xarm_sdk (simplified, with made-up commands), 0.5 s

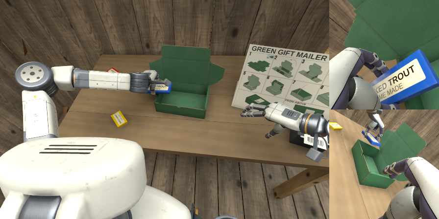R 447 -321 983, 21 36 -91, 44 79 42, 96, tips 15 -10 124, 24 103 125, 6 103 125, -10 40 66, -22 40 59. L 621 120 922, 21 3 -98, -97 -14 -21, 53, tips 15 -11 124, 23 -78 125, 7 -81 125, -10 -42 56, -22 -42 51. Base. Camera 62 -140 1533, 56 23 -80, 25 -96 -10
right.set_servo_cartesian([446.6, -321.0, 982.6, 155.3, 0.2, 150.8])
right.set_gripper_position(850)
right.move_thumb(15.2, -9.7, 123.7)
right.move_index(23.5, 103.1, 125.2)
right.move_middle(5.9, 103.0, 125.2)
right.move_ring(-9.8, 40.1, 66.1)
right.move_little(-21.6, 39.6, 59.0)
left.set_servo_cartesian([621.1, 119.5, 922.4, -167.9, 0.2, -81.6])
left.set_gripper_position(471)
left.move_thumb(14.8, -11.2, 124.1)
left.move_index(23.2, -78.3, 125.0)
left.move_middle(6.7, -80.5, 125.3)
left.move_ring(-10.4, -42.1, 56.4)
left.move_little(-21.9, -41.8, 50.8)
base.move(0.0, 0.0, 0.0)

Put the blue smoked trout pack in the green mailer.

right.set_servo_cartesian([446.5, -321.4, 982.2, 155.2, 0.1, 150.8])
right.move_thumb(15.6, -9.8, 123.4)
right.move_index(23.6, 102.5, 125.2)
right.move_middle(5.9, 103.2, 125.1)
right.move_ring(-9.8, 40.1, 66.2)
right.move_little(-21.5, 39.2, 58.6)
left.set_servo_cartesian([628.9, 1.3, 908.6, -169.7, 0.2, -80.5])
left.set_gripper_position(337)
left.move_thumb(14.8, -25.2, 123.1)
left.move_index(24.2, -72.3, 125.0)
left.move_middle(6.4, -73.5, 124.1)
left.move_ring(-10.4, -43.1, 55.4)
left.move_little(-21.5, -41.8, 50.6)
